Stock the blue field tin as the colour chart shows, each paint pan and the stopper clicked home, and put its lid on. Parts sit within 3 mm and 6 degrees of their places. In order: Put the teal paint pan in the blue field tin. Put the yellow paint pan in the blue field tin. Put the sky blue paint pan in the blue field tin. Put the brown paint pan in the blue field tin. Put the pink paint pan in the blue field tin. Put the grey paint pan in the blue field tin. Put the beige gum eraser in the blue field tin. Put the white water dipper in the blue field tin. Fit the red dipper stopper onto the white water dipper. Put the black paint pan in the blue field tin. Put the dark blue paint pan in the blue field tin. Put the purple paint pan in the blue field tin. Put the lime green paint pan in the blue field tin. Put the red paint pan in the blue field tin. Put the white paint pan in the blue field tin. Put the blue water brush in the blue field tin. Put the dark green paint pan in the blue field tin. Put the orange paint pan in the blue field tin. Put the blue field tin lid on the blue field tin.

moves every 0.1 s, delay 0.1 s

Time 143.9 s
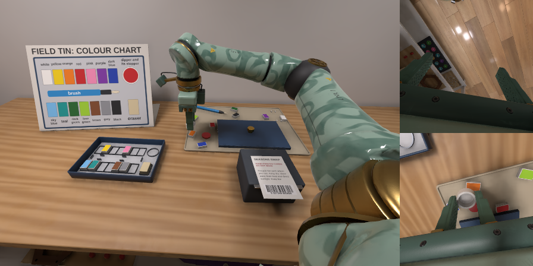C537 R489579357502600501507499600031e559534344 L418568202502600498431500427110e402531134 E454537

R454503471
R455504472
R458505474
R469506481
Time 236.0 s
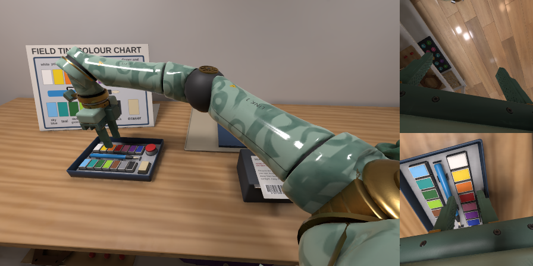C537 R438583346502600500507500600036e509534334 L418568202502600499431500427110e402531134 E454537

R548491509500500500500
R552493508500500500500
R553495509500500500500
R553496509
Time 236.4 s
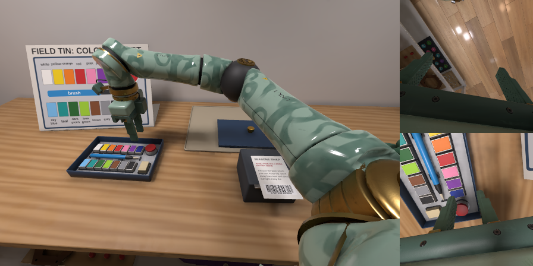C537 R459580350501600501507499600036e531533343 L418568202502600499431500427110e402531134 E454537

R553496509
R553496509
R553497509
R553498509
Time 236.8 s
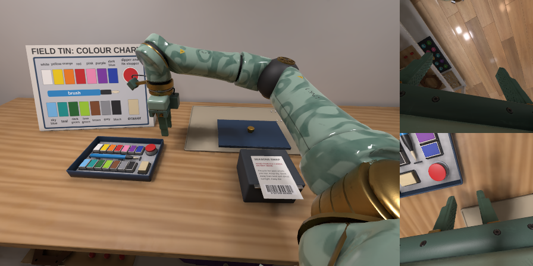C537 R481578354500600500507500600036e553533345 L418568202502600499431500427110e402531134 E454537

R553498509
R553499510500499499500
R553499510
R552499509
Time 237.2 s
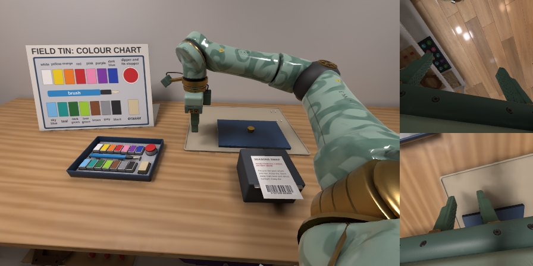C537 R504578358501600500506500600036e573535341 L418568202502600499431500427110e402531134 E454537

R552499509
R553500509
R553501510
R552501509
